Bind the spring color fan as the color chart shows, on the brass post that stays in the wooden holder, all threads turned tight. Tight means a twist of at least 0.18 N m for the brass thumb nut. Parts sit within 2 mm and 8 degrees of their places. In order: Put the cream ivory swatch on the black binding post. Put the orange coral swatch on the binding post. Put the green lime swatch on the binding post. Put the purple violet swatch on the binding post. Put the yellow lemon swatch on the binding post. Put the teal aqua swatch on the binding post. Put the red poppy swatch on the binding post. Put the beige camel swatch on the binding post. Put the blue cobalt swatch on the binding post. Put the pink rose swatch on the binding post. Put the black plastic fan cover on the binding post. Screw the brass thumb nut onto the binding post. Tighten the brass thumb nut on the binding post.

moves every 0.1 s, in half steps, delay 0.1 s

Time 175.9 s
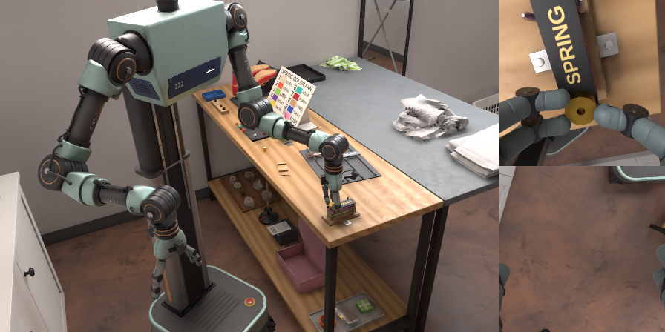C531 R438706464500600500561500579126t500425646i512574647m488574647e367644501 L556728558500600501500501400018t500518628i512483630m488484630e495657608

L497500503499618502500t500484491i500516492
L497500503499618502500t500482489i500517490m500515492
L497500503500616500500t500481487i500519489m500517491
L497500503500616500500t500480486i500520488m500518490
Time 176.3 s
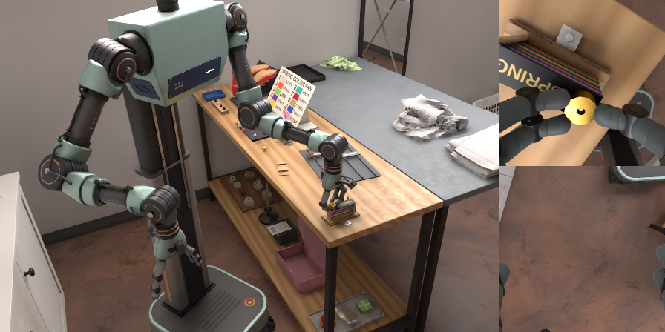C531 R438706464500600500561500579126t500425646i512574647m488574647e367644501 L556728558500600500426500433018t500518629i512483631m488484630e495658608

L497500503500618500500
L499500504499606502500
L497500503500586500500
L497500503500568500500
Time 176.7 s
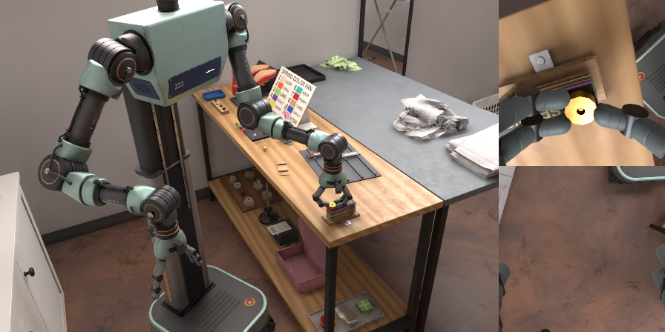C531 R438706464500600500561500579126t500425646i512574647m488574647e367644501 L556728558500600500400500504018t500518629i512483631m488484630e495658608

L497500503500562500500
L497500503502552501500
L497500503502538501500
L497500503500524500500
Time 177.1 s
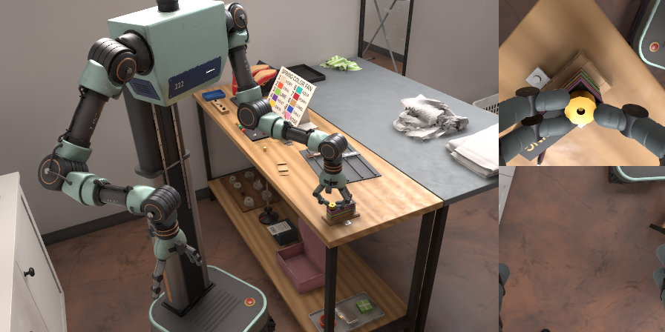C531 R438706464500600500561500579126t500425646i512574647m488574647e367644501 L556728558501600500411500545018t500518629i512483631m488484630e495658608

L497500503499520502500
L497500503499520502500
L497500503500518500500
L497500503500518500500
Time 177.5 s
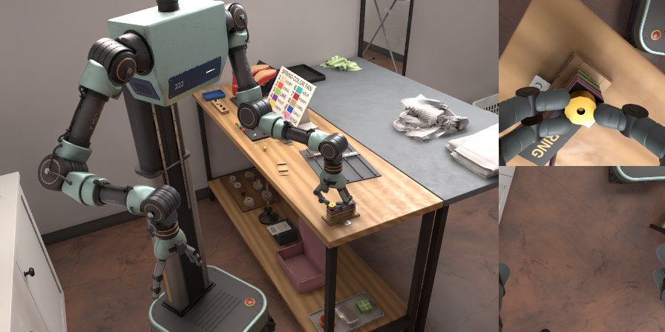C531 R438706464500600500561500579126t500425646i512574647m488574647e367644501 L556728558500600499418501557018t500518629i512483631m488484630e495658609

L497500503502520501500
L499500504502520501500
L497500503500518500500
L497500503500518500500
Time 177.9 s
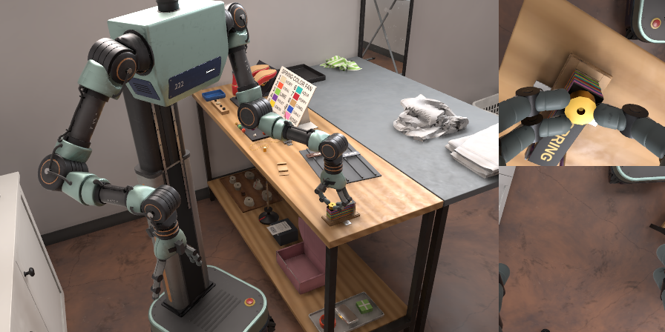C531 R438706464500600500561500579126t500425646i512574647m488574647e367644501 L556728558500600500425500567018t500518629i512483631m488484630e495658608

L497500503500520500500
L497500503500520500500
L497500503500520500500
L499500504500518500500
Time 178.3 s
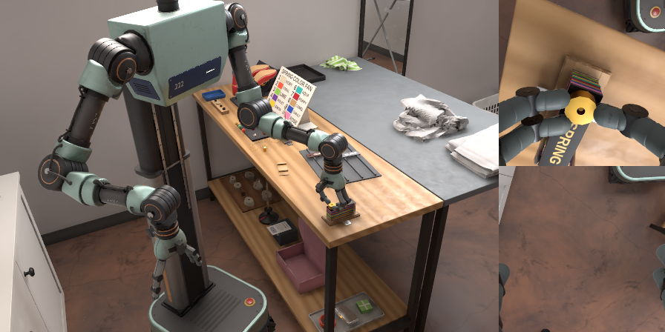C531 R438706464500600500561500579126t500425646i512574647m488574647e367644501 L556728558501600500435501576018t500518629i512483631m488484630e495658609

L499500504502518501500
L499500504502520501500
L499498502500496500500
hold
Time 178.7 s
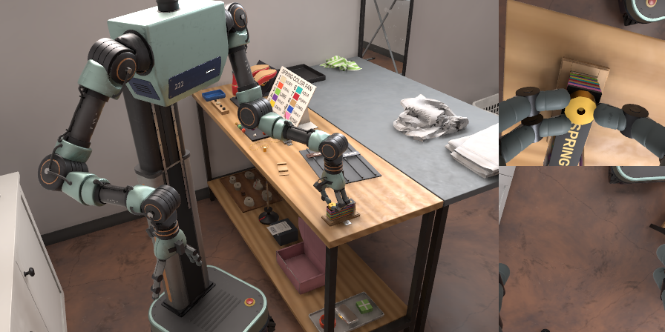C531 R438706464500600500561500579126t500425646i512574647m488574647e367644501 L556728558500600500443500582018t500518629i512483631m488484630e495658608

hold
Lt500480487i500521487
hold
L499498502500506500500
L499498502500528500500
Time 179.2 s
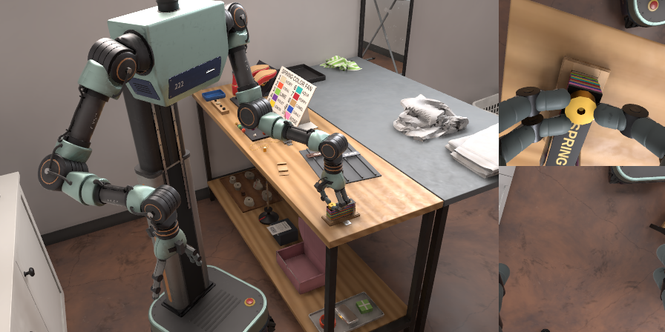C531 R438706464500600500561500579126t500425646i512574647m488574647e367644501 L556728558500600500442500581018t500518629i512483631m488484630e495658609

L500498503500550500500t500481488i500519488m500516492
L500500503500560500500t500484491i500517490m500513494
L499500502500562500500t500483489i500518488m500515492
L499500502500564500500t500481487i500520487m500516491
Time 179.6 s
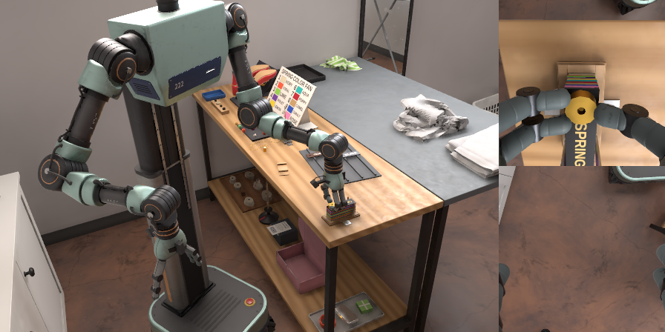C531 R438706464500600500561500579126t500425646i512574647m488574647e367644501 L556728558500600500477500597018t500518629i512483631m488485630e495658609

L499500502500558500500t500479486i500521486m500517490
L497500503500536500500
hold
hold
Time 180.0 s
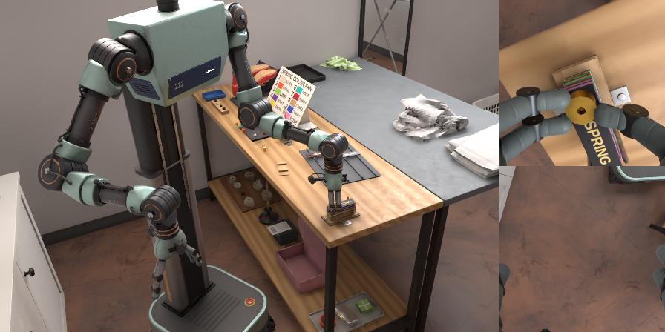C531 R438706464500600500561500579126t500425646i512574647m488574647e367644501 L556728558500600499504501600018t500518629i512483631m488485630e495658609

Lt500480487i500520487m500516491
Lt500490495i500510495m500508497
Lt500501500i500500501m500501500
Lt500502500i500498500m500498500
Lt500503500i500497500m500497500
Lt500504500i500496500m500495500
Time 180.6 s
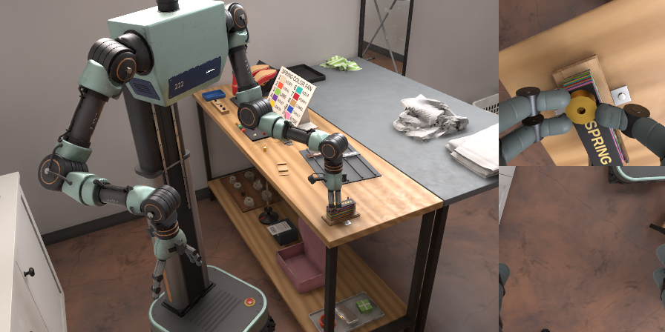C531 R438706464500600500561500579126t500425646i512574647m488574647e367644501 L556728558500600499504501600019t500520629i512482631m488484630e495658609

Lt500507500i500493499m500491500
Li500494500
Lt500503500i500496500m500495500
hold
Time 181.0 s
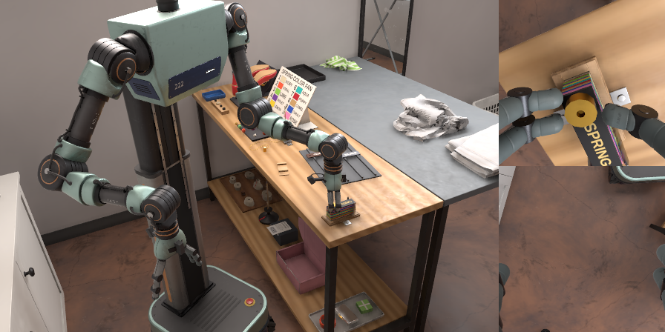C531 R438706464500600500561500579126t500425646i512574647m488574647e367644501 L556728558500600500504500600032t500526629i512476631m488477630e495658609

Lt500499500i500501500m500501500
L502492501t500503501i500497500m500497501
L500486503t500500501i500499500m500500501
L497470503t500507501i500491502m500491502
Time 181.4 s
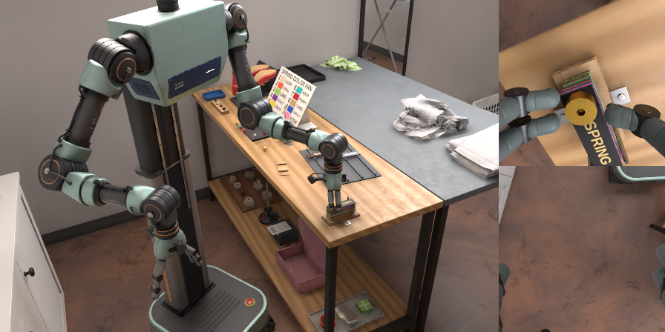C531 R438706464500600500561500579126t500425646i512574647m488574647e367644501 L556727558500600500504500600036t500527629i512474631m488474631e495658609

L493456508t500510507i500488508m500488508
L483440517494502495500t500510507
L468430531486502488500
L455426543482500481500
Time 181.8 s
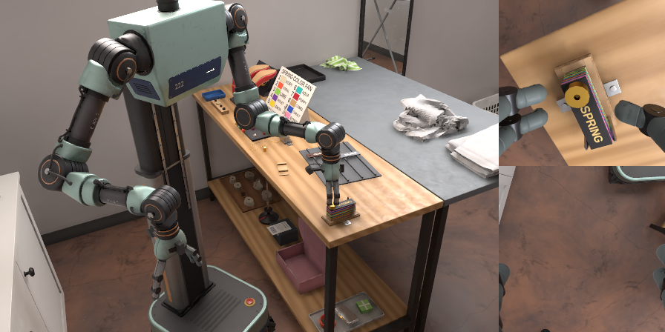C531 R438706464500600500561500579126t500425646i512574647m488574647e367644501 L553715561504600495505505600059t500538636i512462638m488462639e488660613

L450426549477500475500
L452434546474500472500
L463450537472500471500
L478470523478500476500t500501500
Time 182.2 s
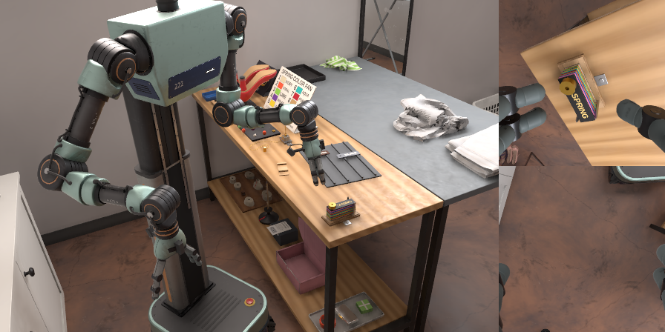C531 R437706464500600500561500579126t500425646i512574647m488574647e367644501 L544702569523595478507521598060t500538637i512462639m488462639e467662627

L490486512488500487500
hold
hold
hold
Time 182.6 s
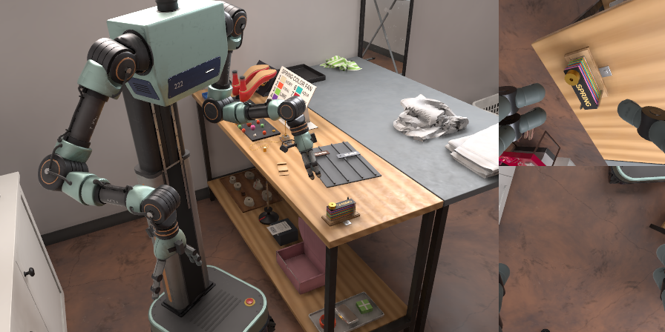C531 R438706464500600500561500579126t500425646i512574647m488574647e368644501 L543700570529592473508526596061t500539637i512462639m488462639e462661631

hold
hold
hold
hold
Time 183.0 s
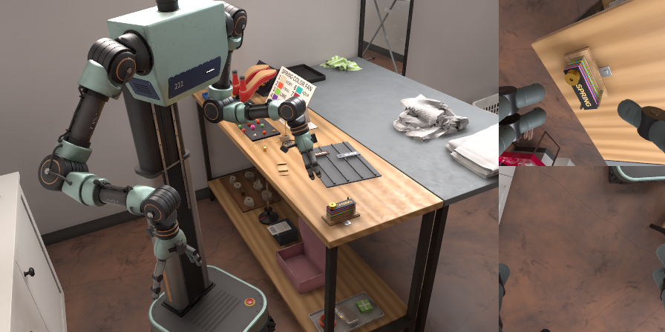C531 R438706464500600500561500579126t500425646i512574647m488574647e367644501 L543700570529592473508526596061t500539637i512462639m488462639e462661631

hold
hold
hold
hold
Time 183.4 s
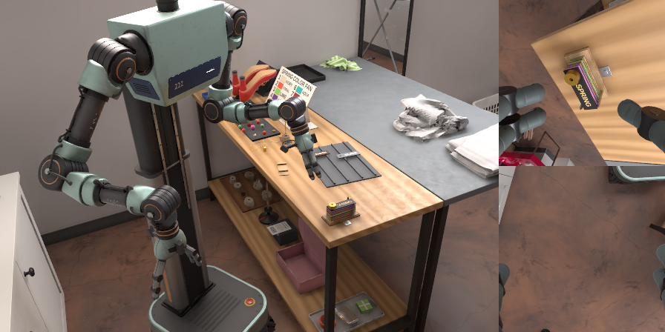C531 R438706464500600500561500579126t500425646i512574647m488574647e367644501 L543700570529592473508525596061t500539637i512462639m488462639e462661631

hold
hold
hold
hold
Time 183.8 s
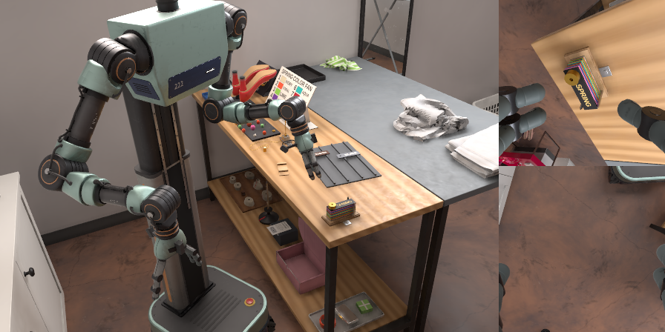C531 R438706464500600500561500579126t500425646i512574647m488574647e367644501 L543700570529592473508526596061t500539637i512462639m488462639e462661631

done
